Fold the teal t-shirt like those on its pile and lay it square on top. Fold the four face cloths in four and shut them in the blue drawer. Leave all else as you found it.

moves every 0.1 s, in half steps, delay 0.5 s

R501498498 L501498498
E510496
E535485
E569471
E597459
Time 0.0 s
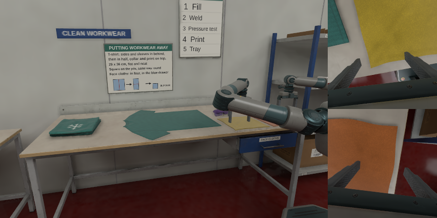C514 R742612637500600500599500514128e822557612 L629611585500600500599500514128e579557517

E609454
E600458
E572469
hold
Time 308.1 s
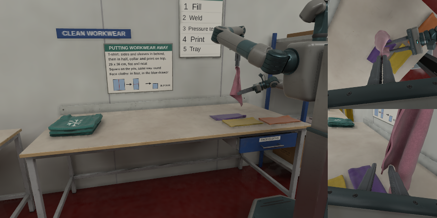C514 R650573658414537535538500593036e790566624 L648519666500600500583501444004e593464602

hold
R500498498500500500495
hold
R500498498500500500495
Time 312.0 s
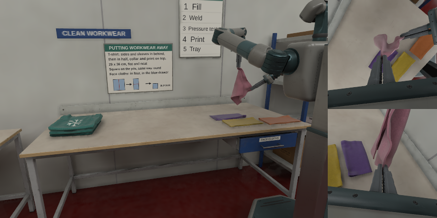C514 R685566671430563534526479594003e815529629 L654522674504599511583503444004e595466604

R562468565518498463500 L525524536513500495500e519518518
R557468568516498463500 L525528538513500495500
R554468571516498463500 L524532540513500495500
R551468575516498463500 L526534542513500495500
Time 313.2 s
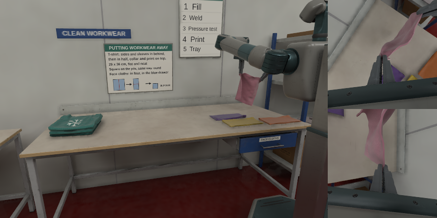C514 R718551705473582550495447585003e812503633 L668537695510595530583509445004e603477612

R505492507503500495500
hold
hold
L497498497
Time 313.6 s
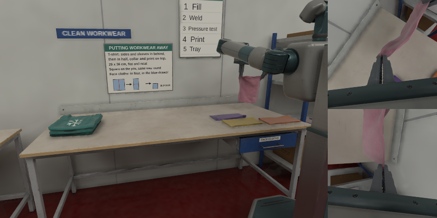C514 R725547716486582555486443581003e807499635 L672544705513592538583511446004e607483615

hold
hold
hold
R497498497
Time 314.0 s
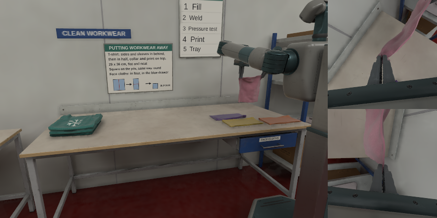C514 R726546718489582556484443580003e806499636 L673546707514591540583511446004e607484615

hold
hold
hold
hold
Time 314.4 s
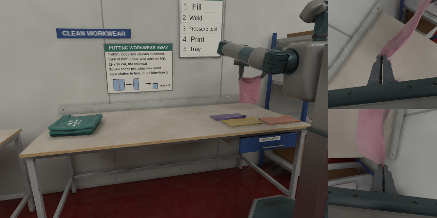C514 R726546718489582556484443580003e806499636 L673546707514591540583511446004e607484615

hold
hold
hold
hold
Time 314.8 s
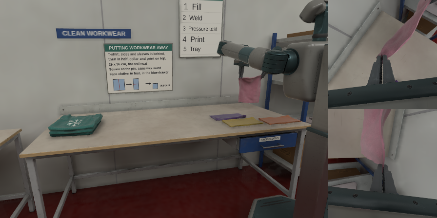C514 R726546718489582556484443580003e806499636 L673546707514591540583511446004e607484615

hold
hold
hold
hold
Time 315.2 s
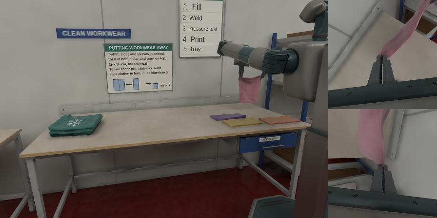C514 R726546718489582556484443580003e806499636 L673546707514591540583511446004e607484615

hold
hold
hold
hold
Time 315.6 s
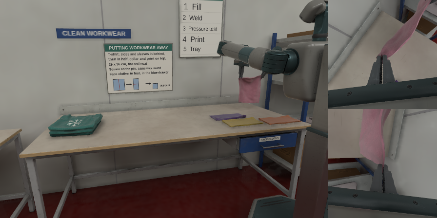C514 R726546718489582556484443580003e806499636 L673546707514591540583511446004e607484615

hold
hold
hold
hold
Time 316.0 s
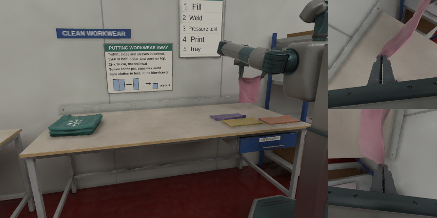C514 R726546718489582556484443580003e806499636 L673546707514591540583511446004e607484615

hold
hold
hold
hold
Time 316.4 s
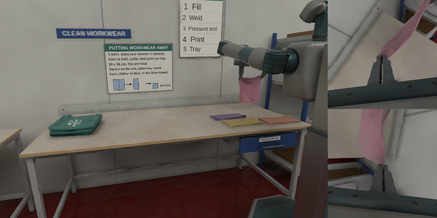C514 R726546718489582556484443580003e806499636 L673546707514591540583511446004e607484615

hold
hold
hold
hold
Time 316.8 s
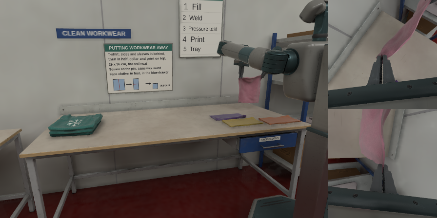C514 R726546718489582556484443580003e806499636 L673546707514591540583511446004e607484615

hold
hold
hold
hold
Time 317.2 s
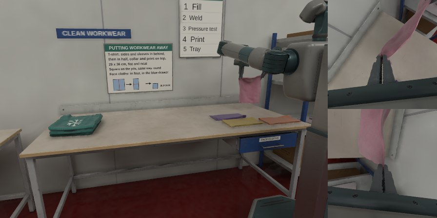C514 R726546718489582556484443580003e806499636 L673546707514591540583511446004e607484615

hold
hold
hold
hold
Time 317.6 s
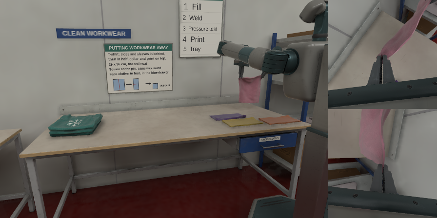C514 R726546718489582556484443580003e806499636 L673546707514591540583511446004e607484615

hold
hold
hold
hold
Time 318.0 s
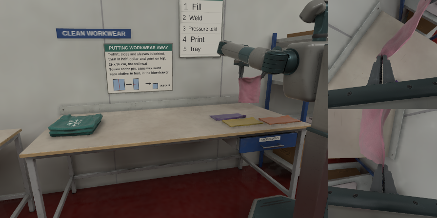C514 R726546718489582556484443580003e806499636 L673546707514591540583511446004e607484615

hold
hold
hold
hold
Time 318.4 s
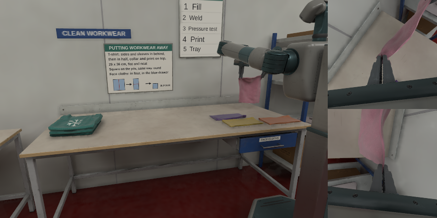C514 R726546718489582556484443580003e806499636 L673546707514591540583511446004e607484615

hold
hold
hold
hold
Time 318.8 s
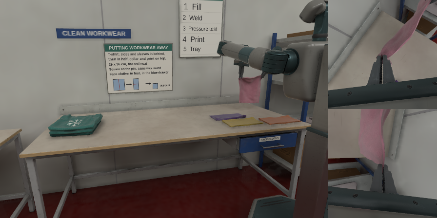C514 R726546718489582556484443580003e806499636 L673546707514591540583511446004e607484615

hold
R497504495 L495506495e503502503
R495516493502498500500 L491516492
R492530488504498501500 L486532487498500502500
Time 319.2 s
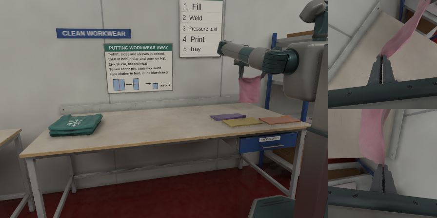C514 R726546718489582556484443580003e806499636 L673546707514591540583511446004e607484615

R493544484506498501500 L485544483
R494552478506498501500 L489556475495498503500
R498560471506498501500 L492560470493498503500
R504560462508500502500 L500560463493500503500
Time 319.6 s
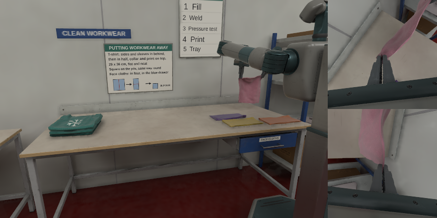C514 R726547718489582556484442580003e806499636 L672547707514591540583511446004e607484615

R508558455507500504500 L503560456491500502500e495526503
R511556451508500502500 L509558451491500502500e499522504
R513556450508500502500 L509556447491500502500e498516502
R513556448508500502500 L511554447491500502500e498520502
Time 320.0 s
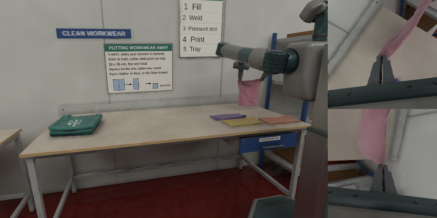C514 R725556715488580559483440578003e809504635 L670556703512592538583511446004e604488615

R513556448506500501500 L511554447491500502500
R512554445506498501500 L512554445491500502500
R512552445506500501500 L512554445491500504500
R512552445506500501500 L512554443491500504500
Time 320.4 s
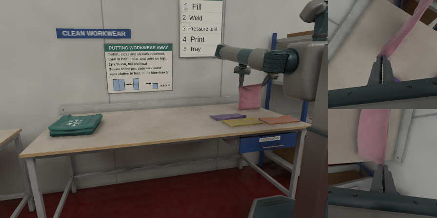C514 R727566708487577563484436575003e814511632 L672566696511594533583510446004e603491615

R512552445506500501500e520534482 L514552444489500502500
R514552446506500501500e523532480 L514552444489500502500
R512552443506500501500e518534481 L514552446491500502500
R512552443506500501500e516536481 L514552446491500502500
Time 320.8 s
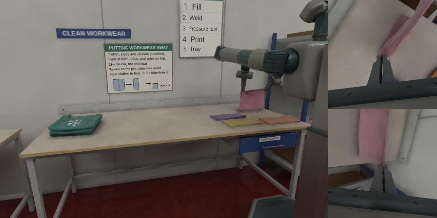C514 R729576699486574565485433573003e819517628 L674576687509595529583509445004e602494615

R512552443506500501500 L512554443491500502500
R512552445506500501500 L512554443489500502500
R512554445506500501500 L512554443489500504500e515526507
R512552443506500501500 L512554445489500504500e517526508
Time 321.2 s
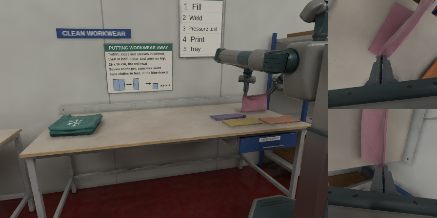C514 R731585690485572568485431570003e823523625 L676585678507597523583507445004e603498616

R512552443506500501500e507528485 L512554443489500504500e515528507
R512550443506500501500e513540476 L512554443491500502500e513532505
R512550445506500499500 L512554443491500502500
R510550443 L510554443489500502500
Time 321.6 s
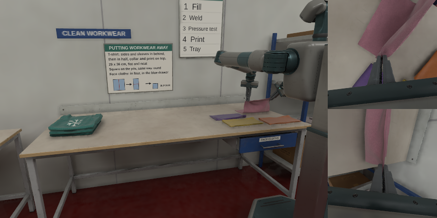C514 R733594681485570570486428568003e826530621 L678594669506598518583505444004e604503617

R512548443506500501500 L512554443489500504500
R512548443 L510552443489500504500
R510546443504500501500 L511552441489500504500
R509540449 L510546445489500504500
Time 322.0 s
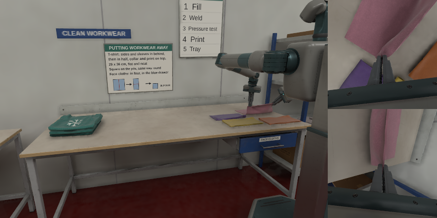C514 R736603672484567572487426566003e828536617 L680604660504599512583504444004e606507617

R508536453 L509542451489500502500
R506528462502500500500 L507532460491500502500e516520503
R504518472 L504522470
R502508482 L504512482
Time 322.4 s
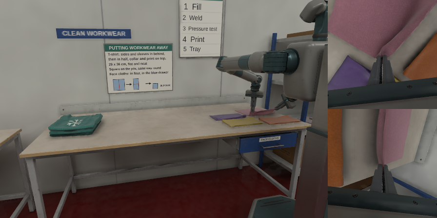C514 R738612662484565574487424564003e829544612 L682613651502600506583502444004e608513618

L500506490
R499500496
hold
hold
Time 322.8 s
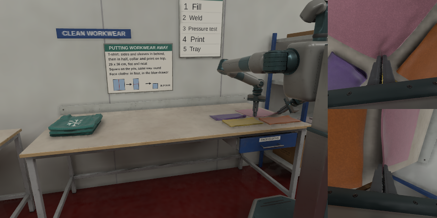C514 R739617656484565575487424563003e830548609 L684620644500600501583500444004e610517619

hold
hold
R498498498502500500509 L498498498500500500509
hold
R498498498500500500510 L499498496500500500510
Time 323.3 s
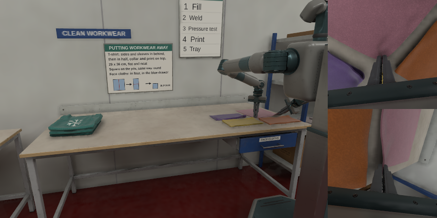C514 R739618655484565575487424563003e830549609 L684621643500600500583500444004e611517618

R500496498500500498506 L499498496500500500508
R500494498500500498513 L499498496500500500508
L497498495
R498496498500500500509 L497498495498500500503
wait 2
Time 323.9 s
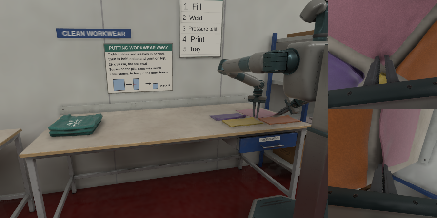C514 R739618655484564575487423563005e830549609 L684621643500600500583500444015e611517618

hold
R503492488502500500500e500496502 L499492496
R505486477 L497484493502502500503
R507474467498500500500 L497470495502504500500
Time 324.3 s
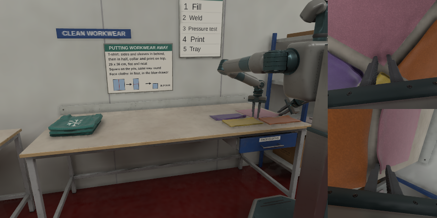C514 R739618655484564575487423563019e830549609 L684621642500600500583500444026e610517618

R506464462494500499508 L497456497502508500504
R503446468484500497500 L497436503500516498500
R500434473477500495510 L497424512500524498503
R497434487469500491500 L498428520500530500500
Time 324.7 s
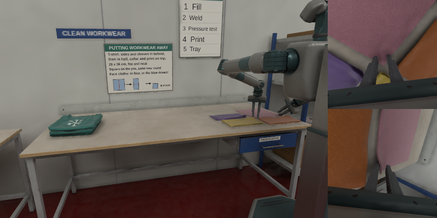C514 R739617654484564575487423563019e831548609 L684620642500600499583500444029e610517618

R492444500465500490504e494456527 L496442526500532500500e505462503
R488456518463500490500e480430547 L497456532500532500500
R485462532463500492504e473424549 L496464536500532500504
R480466547465500492500 L495470540500530500500
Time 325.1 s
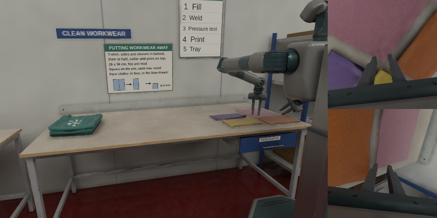C514 R740611649485568572486427566031e832544609 L683612642500600500579500439036e608511618

R476470552463502492503 L493476543500530500500
R476478556463500492500 L492482545500530500500
R475484558463500492500 L492488545500532500503
R475492560465500492500 L492494545502530500500
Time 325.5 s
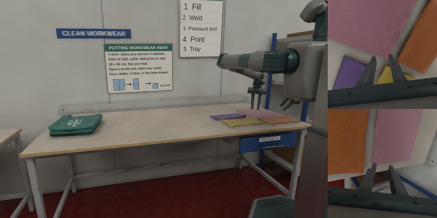C514 R739602649488581557483442580039e830533616 L683603647500600500566500425040e609505618

R473496560467500493500 L494498548502530500500
R472504562467500493500 L494504548502530500500
R474510564469500493503 L494508548500530500500
R476516564471500494500 L492512545500526500500
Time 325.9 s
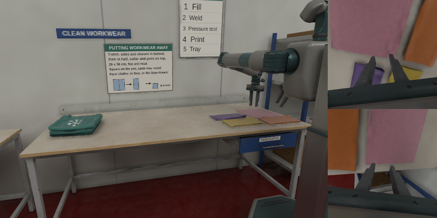C514 R736598659493592538481461590042e824524624 L682599655500600500552500415043e610505619

R477516560475500495500 L493512541502524500500
R481514549480500496500 L495512532502518500500
R485512533486500497500 L497510522502514498500e519510506
R492506519e466504513 L497504512e509506504
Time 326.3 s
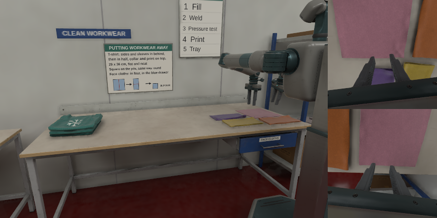C514 R732598670497598518480482596042e813521632 L682599663500600500535500407043e613507620

Re482496508 L497500505502504500500
hold
R498498498
hold
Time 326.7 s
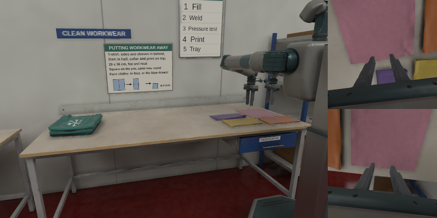C514 R729601680499600502479497598045e802523637 L681602670500600499523500403043e616510621

hold
R498508498 L499506496
R499520496 L499518494
R501542496 L499540494500498498500
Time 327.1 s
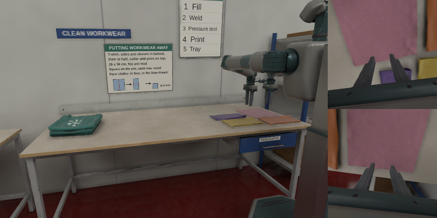C514 R728602682500600501479499598045e801522638 L681602672500600500520500402043e617510621

R500560498498498498500 L499558494
R498572498 L499570496500496498500
R497574497 L499574496e516548499
R498560498 L498560498500498500500
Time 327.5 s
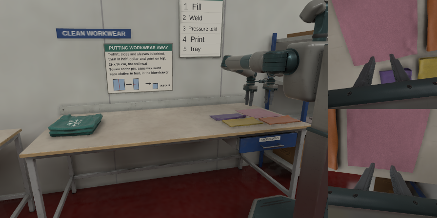C514 R728603682500600501479499598045e800522638 L681604672500600500520500402043e617510621

R500542498 L501542496
R500522498 L499522496
hold
hold
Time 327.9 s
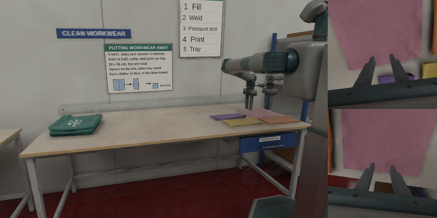C514 R728615682501600500478501598045e798528637 L681615671501600500522500402043e618518620

R498498498500500500497
R498496498500500500496
hold
R498496498502500500503
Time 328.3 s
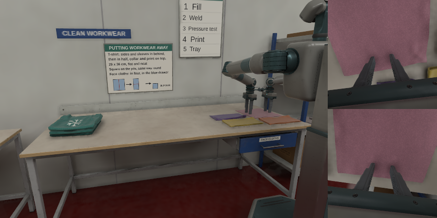C514 R728621682501600500478500598045e797532637 L681620671500600500522500402043e619521620

hold
hold
R499498496500500500500
hold
hold
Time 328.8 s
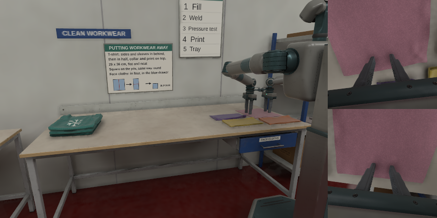C514 R728621682501600500478500598041e797532637 L681621671500600500522500402043e619521620

R500498498
R500500498 L498500498
R500502498 L498502498
R498504498 L500506498
R498506498 L500506498
L498506498
L498506498
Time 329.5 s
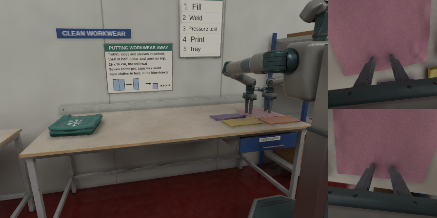C514 R728621681500600500478500598044e798532637 L681620671500600500522500402043e619521620

hold
R498504498500500500496 L498504498500500500496
hold
L498504498500500500497
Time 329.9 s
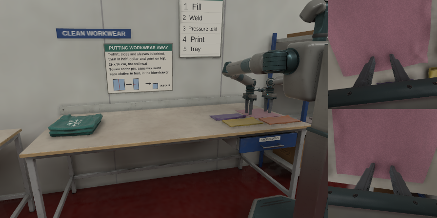C514 R728621682500600500478500598044e798532637 L681621671500600500522500402043e620522620

R498504498500500500497
hold
hold
R498502498500500500496 L498504498500500500496
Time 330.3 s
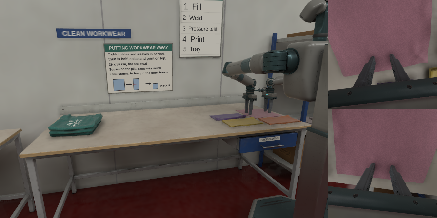C514 R728621682500600500478500598040e797532637 L681621671500600500522500402039e620522620

hold
R498504498500500500497
hold
R498504498500500500496 L498506498500500500496
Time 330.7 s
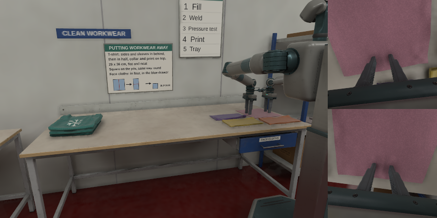C514 R728621682500600500479500598038e797532637 L681621671500600500522500402037e620522620

L498504498
L498504498500500500497
hold
R499504496500500500496 L498504498500500500496
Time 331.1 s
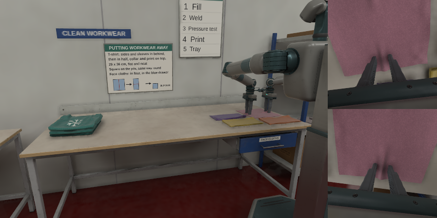C514 R728621682500600500479500598031e797532637 L681621671500600500522500402033e620522620

hold
R499504496500500500497 L499506496500500500497
L499504496
R500504498500500500496 L499504496500500500496
